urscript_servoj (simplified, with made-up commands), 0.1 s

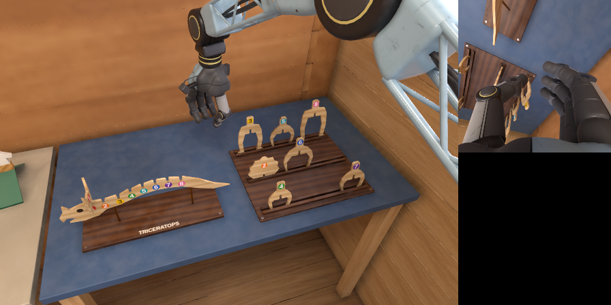R joints -16 58 6 60 -5 59 -10, 894 290 210, 3 3 -100, 85 52 4, 26, tips 0 -26 176, 30 24 178, 0 24 178, -30 24 178. Torso joints 595. Camera 125 372 778, 72 -13 -68, -18 -98 -1
servoj([-0.2819, 1.0206, 0.1002, 1.0553, -0.0825, 1.0308, -0.1793])
rq_move(212)
set_thumb([0.000, -0.026, 0.176])
set_index([0.030, 0.024, 0.178])
set_middle([0.000, 0.024, 0.178])
set_ring([-0.030, 0.024, 0.178])
set_torso([0.595])

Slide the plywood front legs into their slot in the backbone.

servoj([-0.2388, 1.0539, 0.0649, 0.9918, -0.0530, 1.0672, -0.0966])
rq_move(211)
